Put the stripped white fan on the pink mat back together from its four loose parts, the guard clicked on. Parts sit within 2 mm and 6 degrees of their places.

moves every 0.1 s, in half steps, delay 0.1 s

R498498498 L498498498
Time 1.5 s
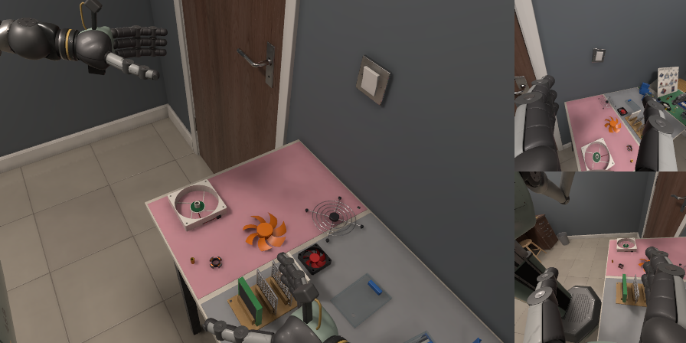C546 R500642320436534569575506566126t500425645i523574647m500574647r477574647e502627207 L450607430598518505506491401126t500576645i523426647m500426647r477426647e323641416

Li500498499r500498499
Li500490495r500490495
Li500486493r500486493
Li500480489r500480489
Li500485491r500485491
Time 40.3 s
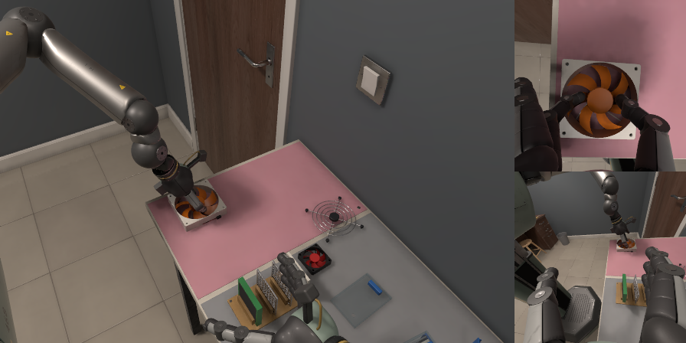C546 R500642320436534569575506566126t500425645i523574647m500574647r477574647e501627207 L462704418533593517550498414045t500532645i523401632m500469647r477401633e384600442

L498474498t500495499m500508498
L506460499t500481495i500502501m500528491r500501501
L522450498500502500500t500498500i500499499m500502500r500498498
L545460492500506500500t500501501m500495502r500499499e539476492
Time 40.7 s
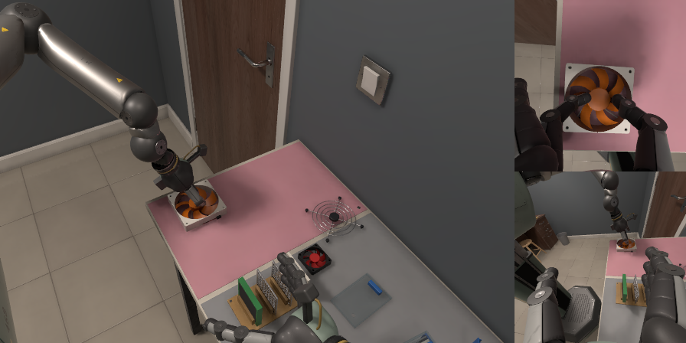C546 R500642320436534569575506566126t500425645i523574647m500574647r477574647e501627207 L464698418533593517550498414021t500523643i523400631m500485643r477399630e383598442

L573480491502508500500e568482485
L596492489502508498500r500496497e585490478
L604498486502510498500r500496496
L602498486502510498500
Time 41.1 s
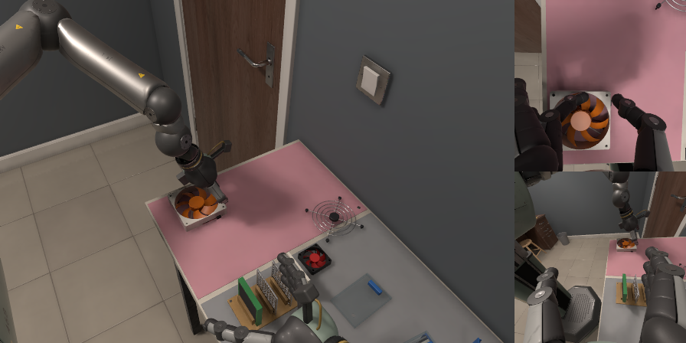C546 R500642320436534569575506566126t500425645i523574647m500574647r477574647e501628207 L481694416535592516545498411035t500527645i523398630m500475647r477399631e396594439

L602498488500510496500r500499499
L599498490500510496500
L601498490502510496500
L600496488502510496500
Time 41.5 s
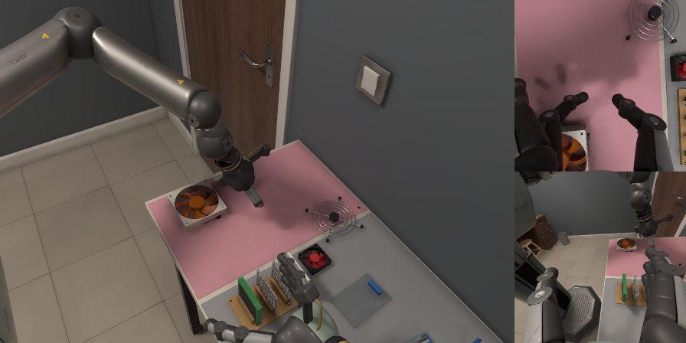C546 R500642320436534569575506566126t500425645i523574647m500574647r477574647e501627207 L503695414537592514538498408035t500527645i523398630m500474647r477397629e413595432

L604498488502510496500
L599498490502510496500
L600498488502510496500
L599498490502510496500
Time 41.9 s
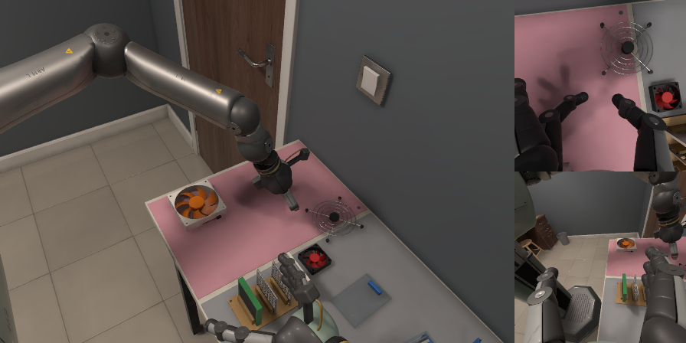C546 R500642320436534569575506566126t500425645i523574647m500574647r477574647e501627207 L526695412540591512531499405035t500527645i523398630m500474647r477397629e429598421

L599498490502508496500
L589500491502508496500
L571506493502508498500
L549516497
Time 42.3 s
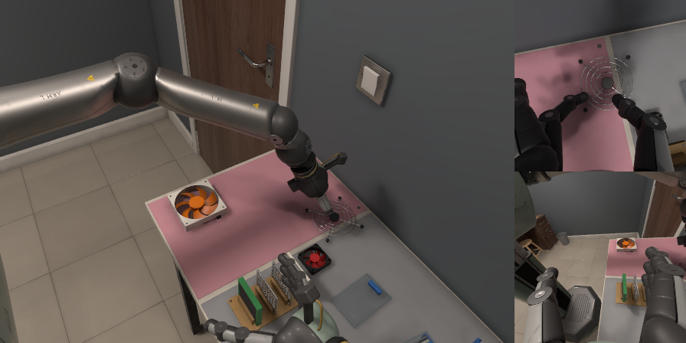C546 R500642320436534569575506566126t500425645i523574647m500574647r477574647e501627207 L547695410542590510524500403035t500527645i523398630m500474647r477397629e444603404

L524522498
L506522501500500496500
L498514504
L496504504
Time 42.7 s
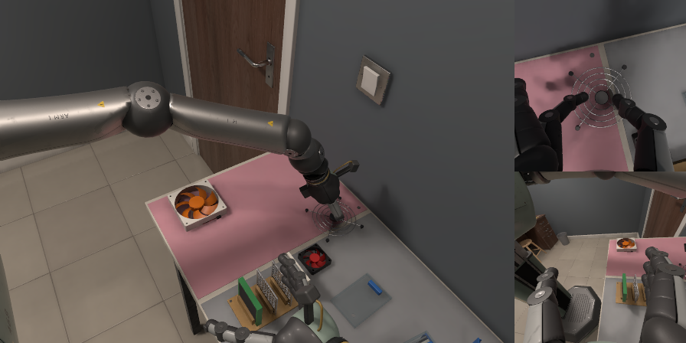C546 R500642320436534569575506566126t500425645i523574647m500574647r477574647e501627207 L553700409543590510523500403035t500527645i523398630m500474647r477397629e450610393

L494502499
hold
hold
hold
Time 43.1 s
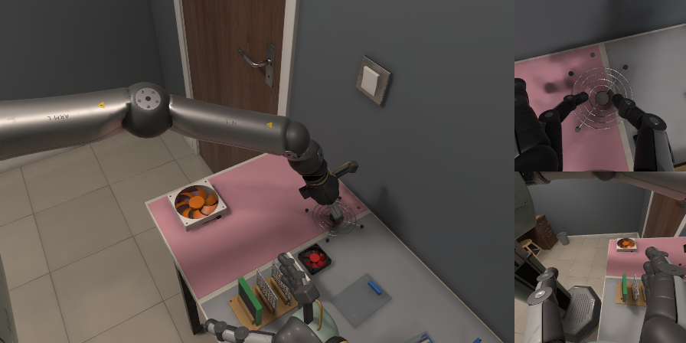C546 R500642320436534569575506566126t500425645i523574647m500574647r477574647e501627207 L553701409543590510523500403035t500527645i523398630m500474647r477397629e450611393

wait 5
L494498501
L492498501
hold
hold
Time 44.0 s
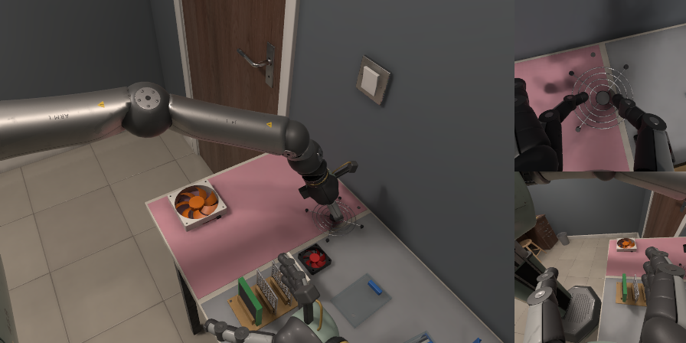C546 R500642320436534569575506566126t500425645i523574647m500574647r477574647e501628207 L553701409543590510523500403035t500527645i523398630m500474647r477397629e450610394

hold
L494504497
L494510495
L494514495
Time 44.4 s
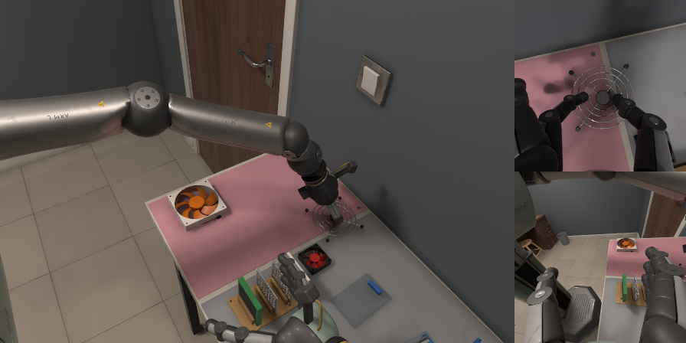C546 R500642320436534569575506566126t500425645i523574647m500574647r477574647e501627207 L552702409543590510523500403035t500527645i523398630m500474647r477397629e450611394

L494514497
L494514499
L494510499
L494504499
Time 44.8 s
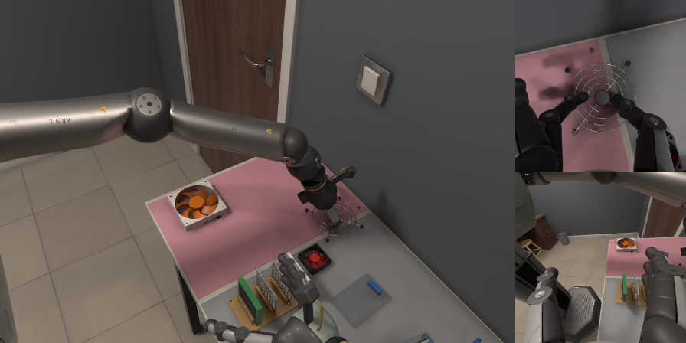C546 R500642320436534569575506566126t500425645i523574647m500574647r477574647e501628207 L552705409543590510523500403035t500527645i523398630m500474647r477397629e450613392

L496500500
hold
hold
hold
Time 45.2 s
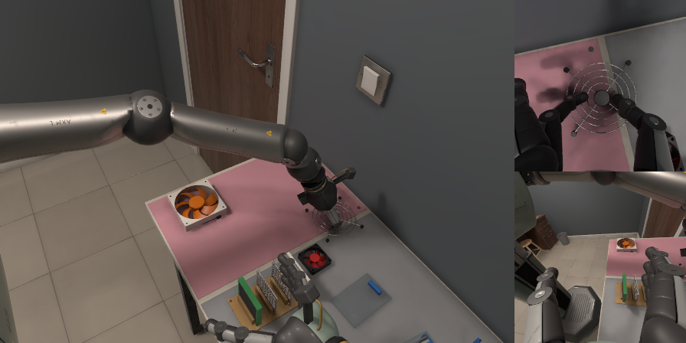C546 R500642320436534569575506566126t500425645i523574647m500574647r477574647e501627207 L552706408543590510523500403035t500527645i523398630m500474647r477397629e450614392

Lt500496500m500504500
Lt500495500m500505500
Lt500495500m500505500
Lt500495500m500505500
Lt500499499m500503499
Lt500496498i500503503m500508497r500504503
L494492499i500505504r500506505
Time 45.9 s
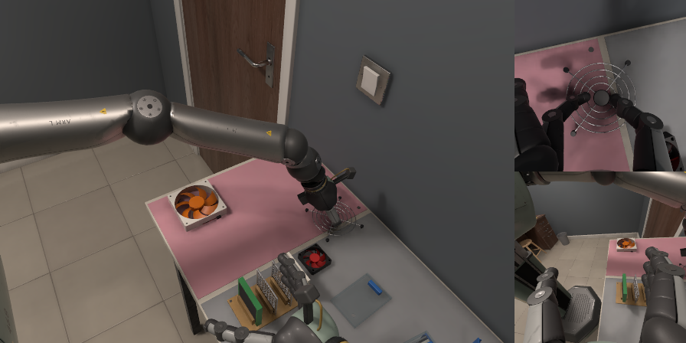C546 R500642320436534569575506566126t500425645i523574647m500574647r477574647e501628207 L552706408543590510523500403029t500524645i523398630m500478647r477397629e450614392

L494478499i500506505m500507498r500506505
L494458501t500495499i500506505r500506505
L490442501i500506505r500506505
L472446503500500502500i500507505r500507505
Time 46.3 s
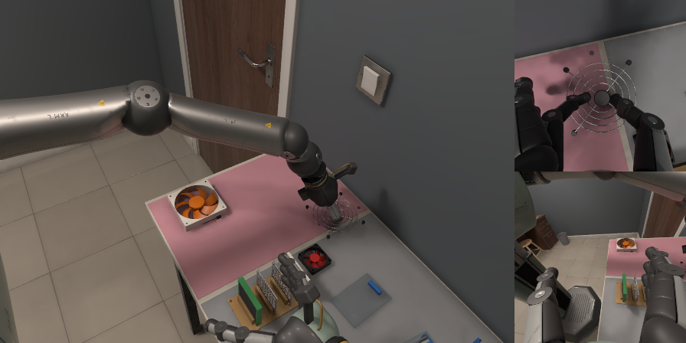C546 R500642320436534569575506566126t500425645i523574647m500574647r477574647e501628207 L552700409543590510523500403029t500524645i523404635m500478647r477404635e450610394

L441462506500498502500i500504503
L414478512500496502500
L396490514498496504500i500502501r500503501
L390496513
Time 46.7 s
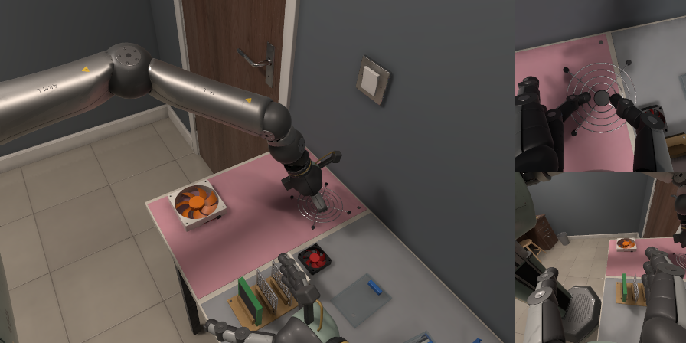C546 R500642320436534569575506566126t500425645i523574647m500574647r477574647e501628207 L539693410542590511525500403029t500524645i523409638m500478647r477410639e441600409

L388498513498498504500i500501500r500503501
L388500513498496504500i500502501
L386500513498496504500
L386500513498496504500
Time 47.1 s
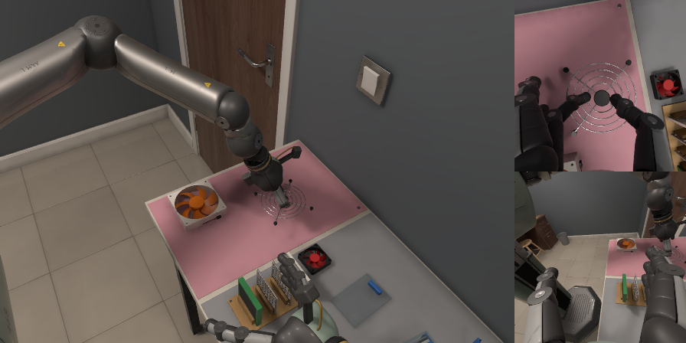C546 R500642320436534569575506566126t500425645i523574647m500574647r477574647e501627207 L515693412539591511527500404029t500524645i523411639m500478647r477414640e424596425

L388500513498496504500
L390500513500496504500e424488537
L390498515500496504500
L392498513497496506500
